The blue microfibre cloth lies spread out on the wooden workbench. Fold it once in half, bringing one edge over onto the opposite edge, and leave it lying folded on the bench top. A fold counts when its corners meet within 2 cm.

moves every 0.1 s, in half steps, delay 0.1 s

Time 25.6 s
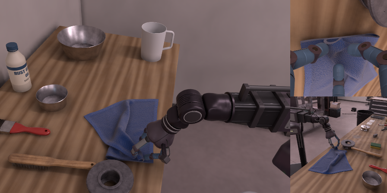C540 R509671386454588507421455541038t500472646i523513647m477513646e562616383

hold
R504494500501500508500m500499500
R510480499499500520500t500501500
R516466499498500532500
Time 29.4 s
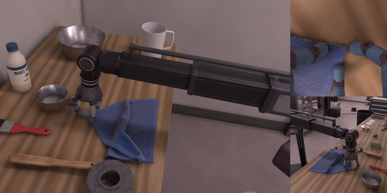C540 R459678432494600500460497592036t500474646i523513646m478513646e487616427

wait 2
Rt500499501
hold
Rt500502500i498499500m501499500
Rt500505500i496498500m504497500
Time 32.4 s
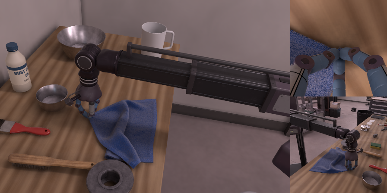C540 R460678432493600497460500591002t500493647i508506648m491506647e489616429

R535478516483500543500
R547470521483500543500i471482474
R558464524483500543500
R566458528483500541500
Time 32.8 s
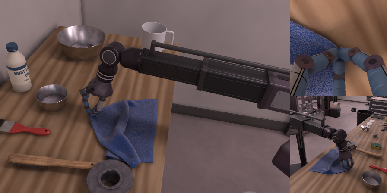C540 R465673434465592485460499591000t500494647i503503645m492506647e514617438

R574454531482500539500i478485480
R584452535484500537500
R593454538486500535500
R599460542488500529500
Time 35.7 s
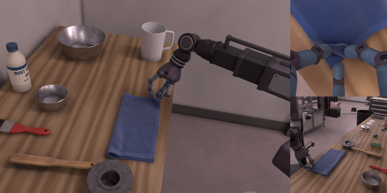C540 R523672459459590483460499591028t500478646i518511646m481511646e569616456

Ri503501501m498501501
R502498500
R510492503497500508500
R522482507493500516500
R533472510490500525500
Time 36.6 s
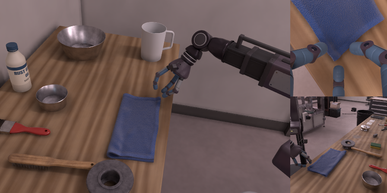C540 R529666461445580476460499592038t500473646i523513647m477513647e582617460

hold
hold
hold
R500498500
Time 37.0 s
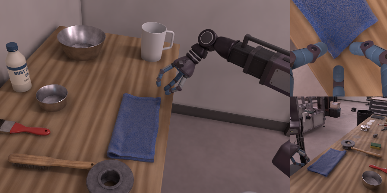C540 R531663462441576474460499592038t500473646i523513647m477513647e586617461

R500492500e500492500
R500478500e500478500
R500462500e500462500
R500446500e504452500
R500434500e506446502
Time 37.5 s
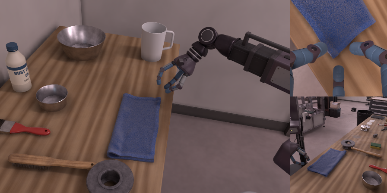C540 R531659462441576474460499592038t500473646i523513647m477513647e586611461

R500432500e506446502
R500434500e504446502
R500438500e502446500
R500436500e502446500
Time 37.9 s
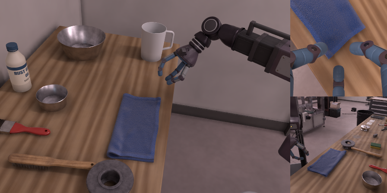C540 R531650461439575474460499592038t500473646i523513647m477513647e587603461

R500438500e502446500
R500438500e502446500
R500444500e498446500
R500454500e496448498
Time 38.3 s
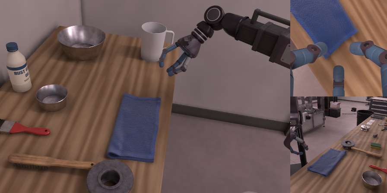C540 R531640462439575474460499592038t500473646i523513647m477513647e587593461

R500470500e496464498
hold
hold
hold
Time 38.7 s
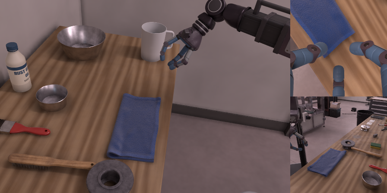C540 R531633461441576475460499592038t500473646i523513647m477513647e586586461

hold
hold
hold
hold
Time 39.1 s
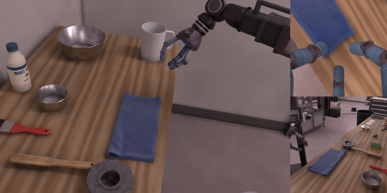C540 R531634461441576475460499592038t500473646i523513647m477513647e586586461

hold
hold
hold
hold
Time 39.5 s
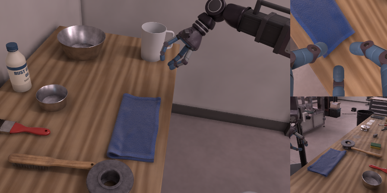C540 R531633462441576475460499592038t500473646i523513647m477513647e586586461

done
